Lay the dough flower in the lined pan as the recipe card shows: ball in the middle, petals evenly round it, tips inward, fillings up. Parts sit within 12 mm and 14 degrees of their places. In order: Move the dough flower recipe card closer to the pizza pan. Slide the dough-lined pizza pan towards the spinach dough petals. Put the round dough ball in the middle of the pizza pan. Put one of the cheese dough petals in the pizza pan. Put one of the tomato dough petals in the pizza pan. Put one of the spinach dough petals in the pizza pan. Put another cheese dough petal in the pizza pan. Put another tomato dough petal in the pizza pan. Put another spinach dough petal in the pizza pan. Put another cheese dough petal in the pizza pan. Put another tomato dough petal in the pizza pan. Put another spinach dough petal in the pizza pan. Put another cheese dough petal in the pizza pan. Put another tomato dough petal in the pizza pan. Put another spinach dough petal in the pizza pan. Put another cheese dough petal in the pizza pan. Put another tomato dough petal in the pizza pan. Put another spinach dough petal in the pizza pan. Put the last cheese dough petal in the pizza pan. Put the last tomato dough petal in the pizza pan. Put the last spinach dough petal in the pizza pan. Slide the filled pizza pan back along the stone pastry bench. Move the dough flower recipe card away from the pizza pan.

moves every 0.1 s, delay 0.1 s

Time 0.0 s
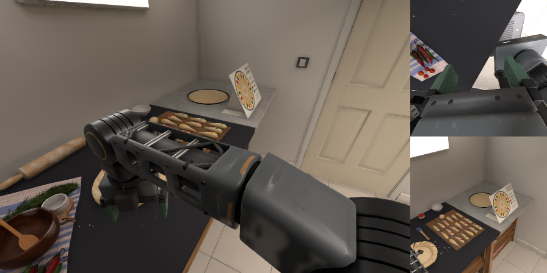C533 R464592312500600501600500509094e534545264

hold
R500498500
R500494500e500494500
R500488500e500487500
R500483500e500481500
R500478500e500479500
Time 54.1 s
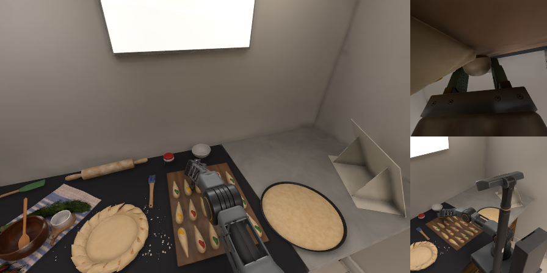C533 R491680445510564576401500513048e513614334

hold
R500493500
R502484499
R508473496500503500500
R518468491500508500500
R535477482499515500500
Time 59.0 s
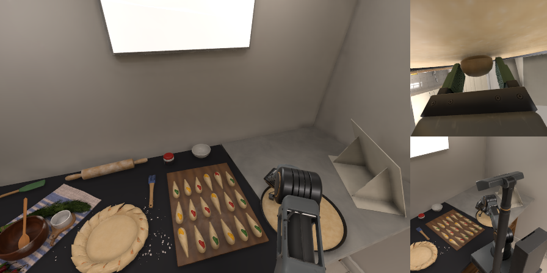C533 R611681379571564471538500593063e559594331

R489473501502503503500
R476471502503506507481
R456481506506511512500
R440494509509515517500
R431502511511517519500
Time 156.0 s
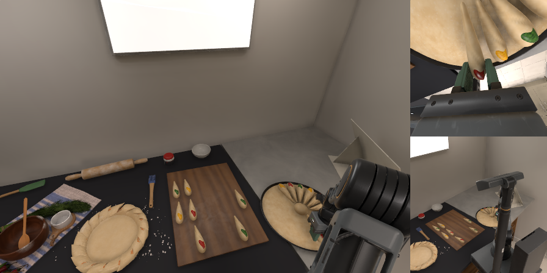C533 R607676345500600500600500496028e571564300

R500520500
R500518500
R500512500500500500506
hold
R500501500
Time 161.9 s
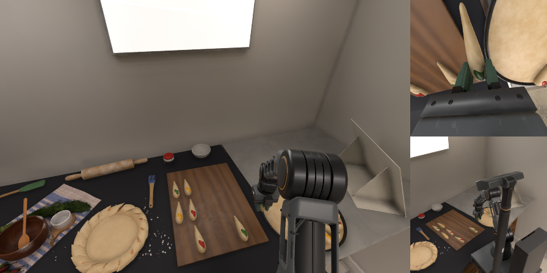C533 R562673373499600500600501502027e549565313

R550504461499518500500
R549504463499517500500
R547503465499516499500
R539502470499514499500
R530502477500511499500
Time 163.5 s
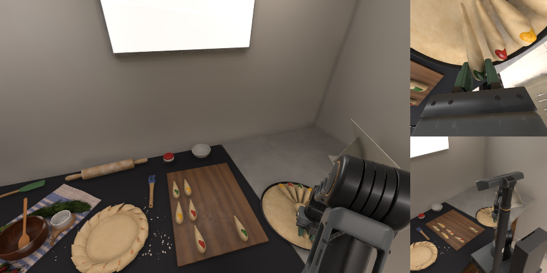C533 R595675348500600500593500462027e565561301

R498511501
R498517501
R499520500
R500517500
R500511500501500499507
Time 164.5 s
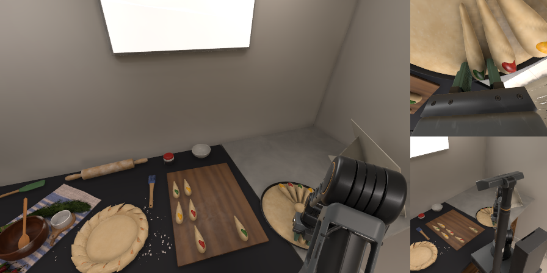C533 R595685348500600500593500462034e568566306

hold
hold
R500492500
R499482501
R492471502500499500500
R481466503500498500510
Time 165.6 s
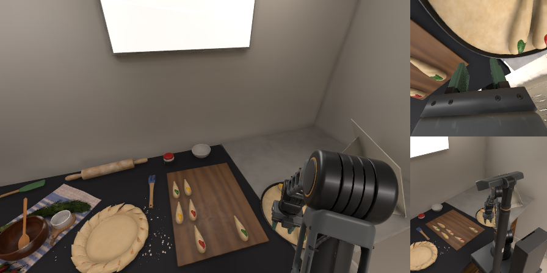C533 R570671352501600500596499472044e554557300

R435502511500491501500
R435502512500491501500
R435503512500492500500
R436503512500492500500
R436502512500492501500
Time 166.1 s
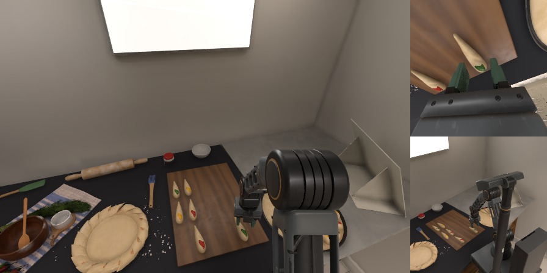C533 R536672358501600500599499487044e539557303

R435502512500491501500
R435502512500491501500
R434503512500491501500
R435503513500492501500
R436503512500492500500
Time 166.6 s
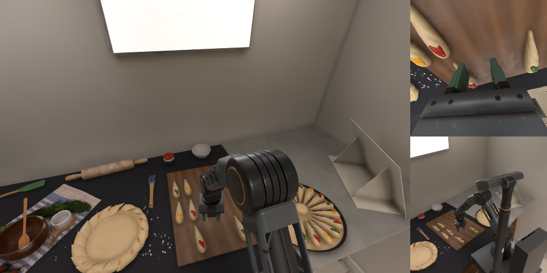C533 R502673364500600500600500503044e524562307

R440502511500492500500
R448502510500493501500
R459502508500495501500
R473502506500497501500
R485501503500498501500
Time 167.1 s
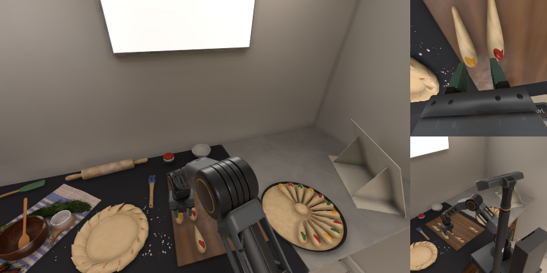C533 R475674369501600500599499514044e510571311

R494500502
R498500501
hold
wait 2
R499505498
R498511496
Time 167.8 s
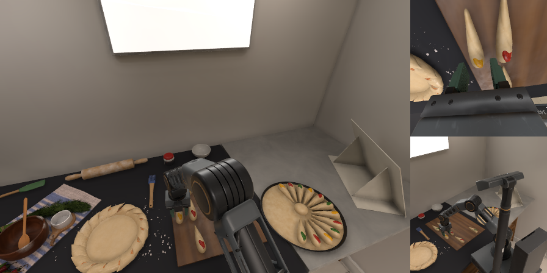C533 R472674369500600500599500516044e508573312

R498519496
R499522498
R500519499
R500512500
R500506500
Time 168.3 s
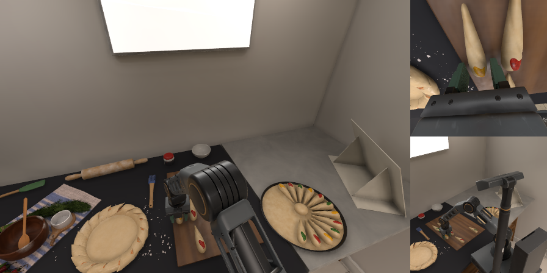C533 R472683368500600500599500516044e506577314

hold
hold
R500499500501500499482
hold
R500500500500500500500
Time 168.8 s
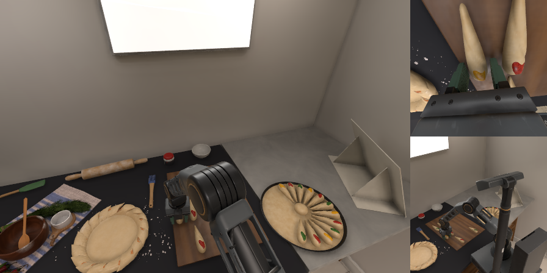C533 R472684368500600500599500516044e505577315

hold
hold
hold
hold
hold
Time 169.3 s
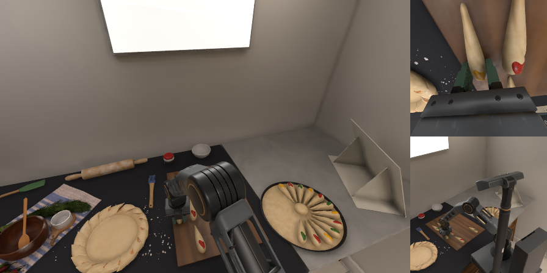C533 R472684368500600500599500516029e505577315

R500493500
R501484499
R505472499500501500500
R514467498500503500500
R532476496500507500500
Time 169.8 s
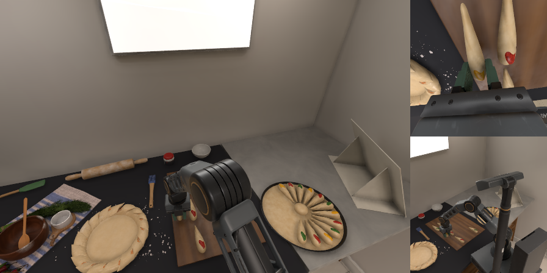C533 R473676368500600501599500515028e507574313

R551489494500511500500
R560498492499514500500
R561501492499514500500
R561502492500514500500
R561502492500514499500
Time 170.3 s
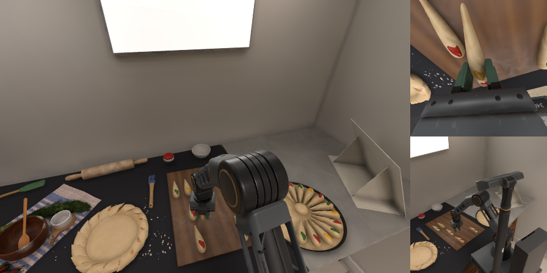C533 R500672364500600500600500493028e520563308

R561502492500514499500
R561502492500514499500
R561502492500514500500
R562502492500514500500
R561503493500514499500
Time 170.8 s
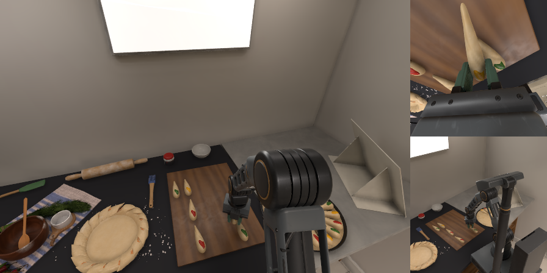C533 R532673360499600500595501468028e535559305

R561502493500514499500
R561502493500514499500
R561502493500514500500
R559502493500513500500
R556502493499512499500
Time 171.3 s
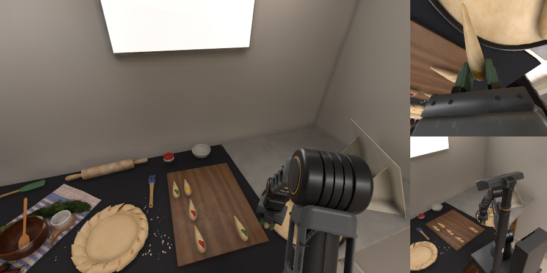C533 R564674357499600500584501445028e549559304

R548502494499510499500
R537502496500508499500
R524501498500506499500
R513500499
R506500500500501500500
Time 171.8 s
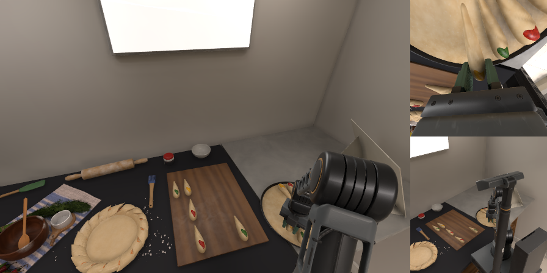C533 R584675354500600500574500433028e559561304

hold
hold
hold
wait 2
R499505500
R499511500501501499500
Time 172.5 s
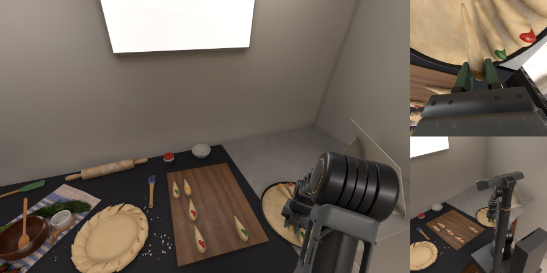C533 R585675354500600500574500433028e560561304

R499517500
R500520501
R500517501
R500512500500500500506
hold
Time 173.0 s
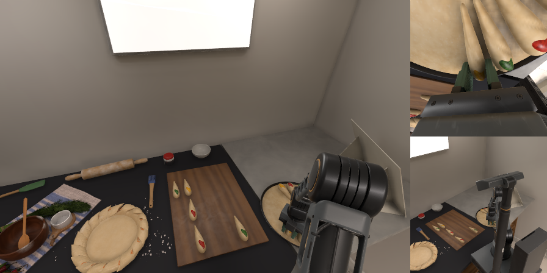C533 R585684354500600500574500432028e562565308

R500501500
hold
hold
hold
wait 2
R500493500
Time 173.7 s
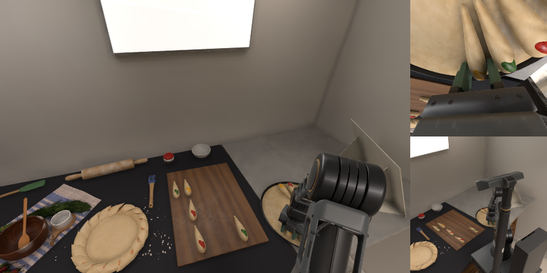C533 R585684354500600500574500432034e563566309

R499484500
R494472499500498500500
R486466497500495500510
R467476494500488500500
R449490491500482500500
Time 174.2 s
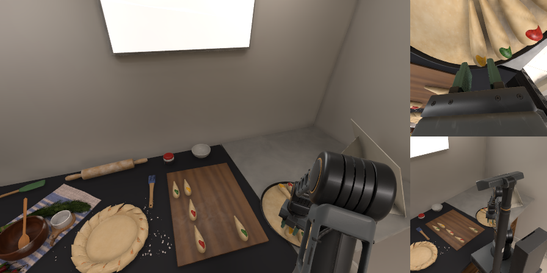C533 R582674354501600501576500435034e558560303

R439500490499479500500
R439502490499479501500
R439503490500478501500
R438502490500478501500
R437502489500478501500
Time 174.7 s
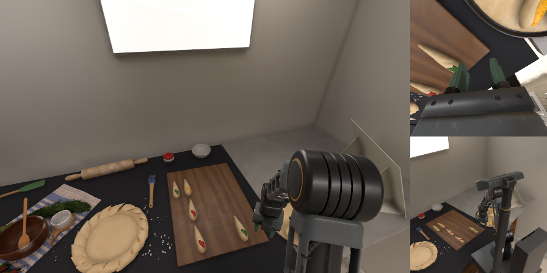C533 R552672349500600500594500466044e544554298

R438503489500478501500
R439503490500479500500
R438503490500479500500
R439503490499479501500
R443502491499480501500
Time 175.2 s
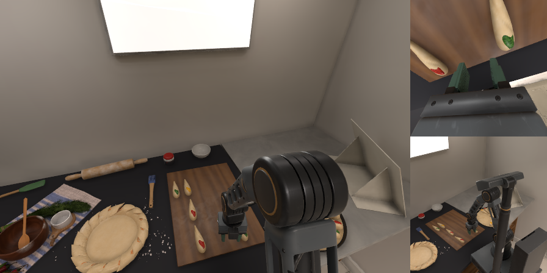C533 R520673343501600501600499504044e531554296

R453502493500483501500
R463502494500487501500
R475501496500491501500
R486501498500495501500
R494500500
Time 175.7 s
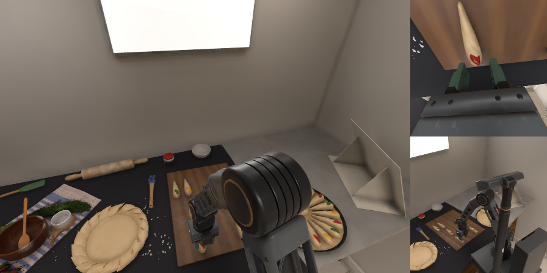C533 R497674339501600500595499531044e521555295

hold
hold
hold
hold
R501506501
R501512502
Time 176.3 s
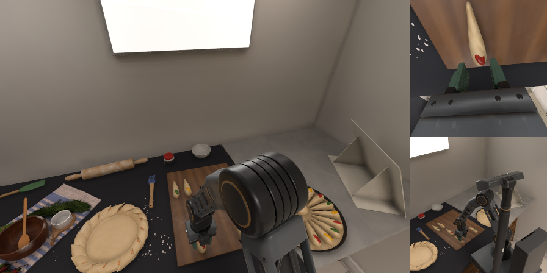C533 R496674339500600500595500533044e520555295

R500518502499500500500
R500521500
R500519500
R501512500
R500505500
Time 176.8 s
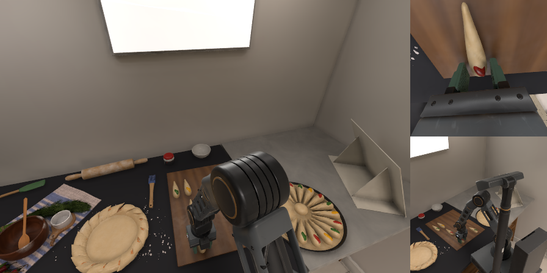C533 R496683339500600499595500533044e517560302

hold
R500500500
R500500500500500500482
hold
hold
hold
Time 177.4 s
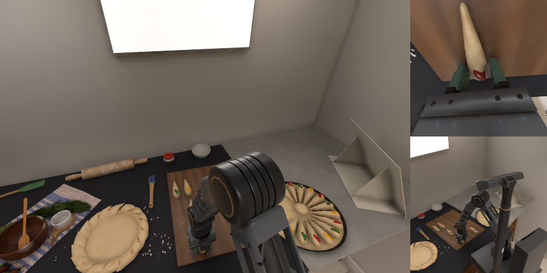C533 R496684340500600499595500533041e516561303

hold
hold
hold
hold
R501493500
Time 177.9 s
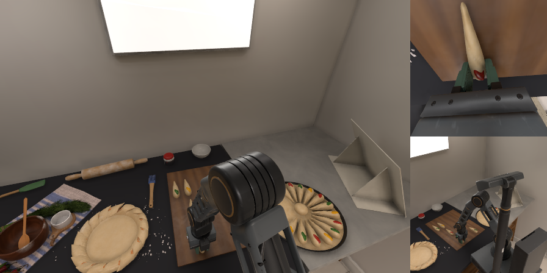C533 R496684339500600499595500533028e516561303

R501485500
R504474501500502500500
R510467503500505500500
R528475508500514500500
R547489513500523499500
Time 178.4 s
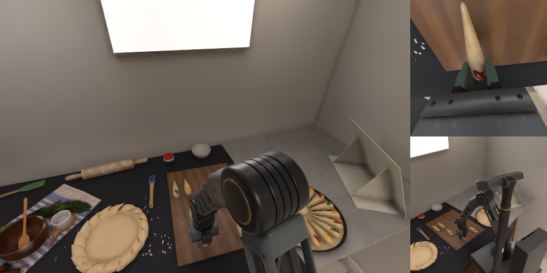C533 R499673341500600500596501527027e521556296

R557499517500529499500
R557501517501529500500
R558502516501529500500
R558503517500529499500
R558503517500529499500
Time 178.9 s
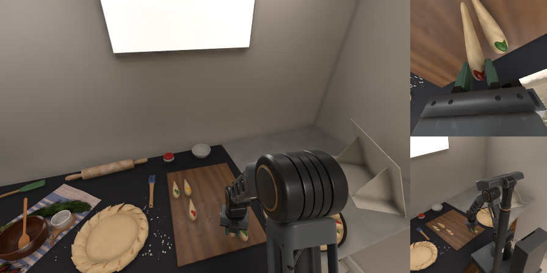C533 R528672349499600500597501477027e533554298

R558503517500530499500
R559503517500530499500
R558503517500529499500
R556503517500528499500
R552503515500526499500
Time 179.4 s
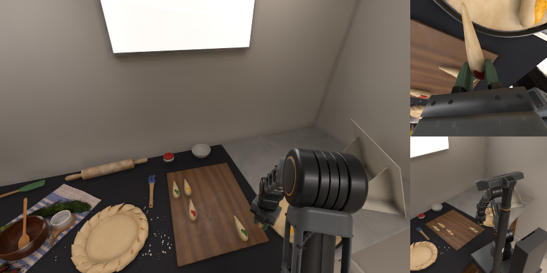C533 R559673358500600500572500431027e547558303

R543502513501522499500
R534502510500517499500
R522501507500511499500
R513501504500506500500
hold
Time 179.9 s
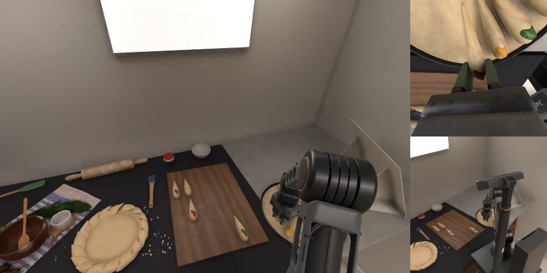C533 R577674363500600500548500412027e556563308

hold
R500500501500500499500
hold
R500500500
hold
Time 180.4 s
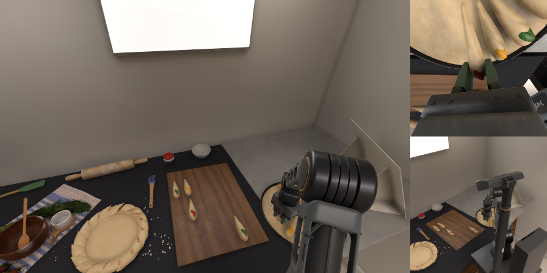C533 R577674363501600500547500412027e557563308

hold
R500500500
R500501500
R499506500
R499511500500500501500
R499518500
R500521501
R500519500
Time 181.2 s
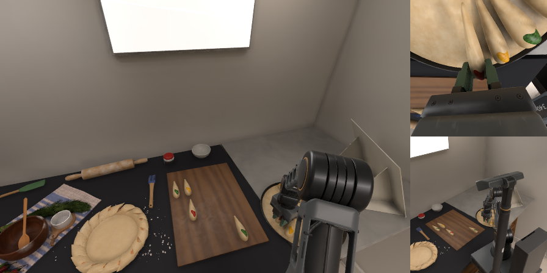C533 R577679363500600500547500412027e558565310

R500512500501500500507
R500505499
hold
R500500500
hold
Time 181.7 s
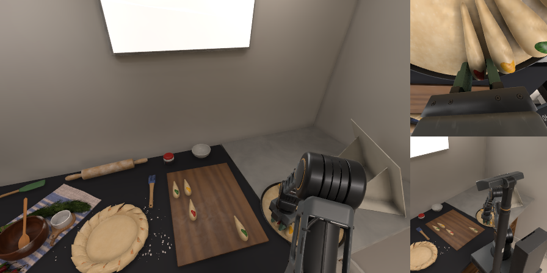C533 R577685363500600501547501412035e559568313

hold
R500493500
R499484501
R494471502500498500500
R486465505500495499510
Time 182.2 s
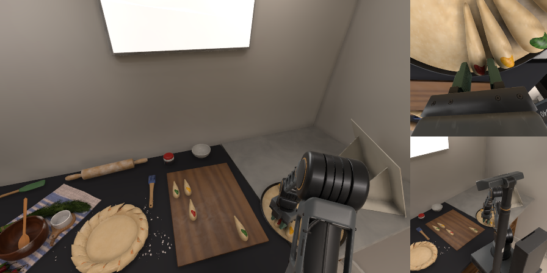C533 R577680364500600501547501412034e558567312

R467475511500489499500
R450490517500483499500
R441500521501480498500
R440502521501479498500
R440502520502479499500
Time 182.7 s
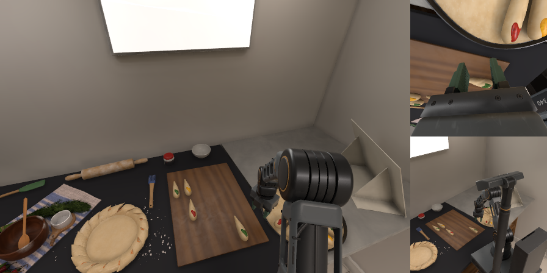C533 R555672371502600502568500427044e547562309

R440502521502479500500
R440502521502479500500
R440502521502479499500
R440502521502479499500
R439502522502479500500
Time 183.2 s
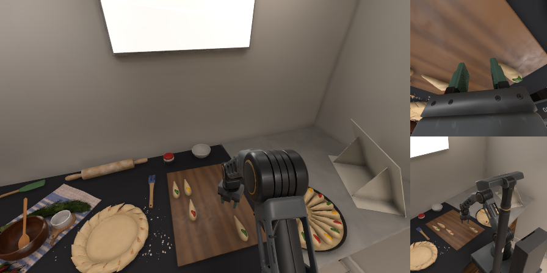C533 R523672382503600506590500457044e533566314

R439502521502479500500
R440502521502479500500
R439502521502479500500
R440503521502480501500
R441503520502480501500
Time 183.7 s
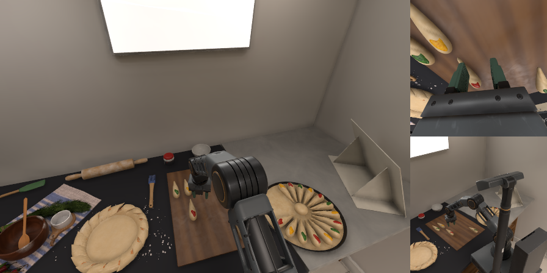C533 R491673392501600510600499494044e518576320

R444502520502481501500
R453501517502484501500
R463501513502487501500
R476501509502491501500
R486501505501495501500
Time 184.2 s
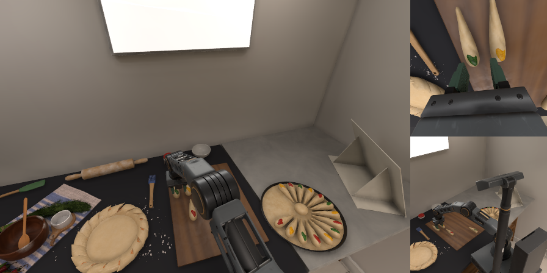C533 R466674400497599513597500523044e506592325

R495501502
hold
hold
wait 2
R500505499
R500510498
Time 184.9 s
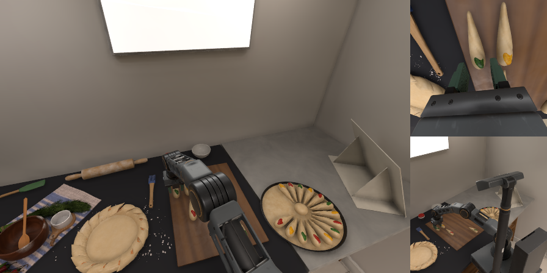C533 R464674401496599513597500525044e504595325

R500517498
R500520499501500499500
R500518500
R500512500500500500500
hold
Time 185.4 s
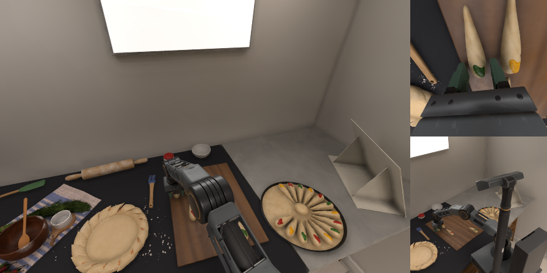C533 R464683401497599514597499525044e503598326

hold
hold
R500500500500500500482
hold
hold
hold
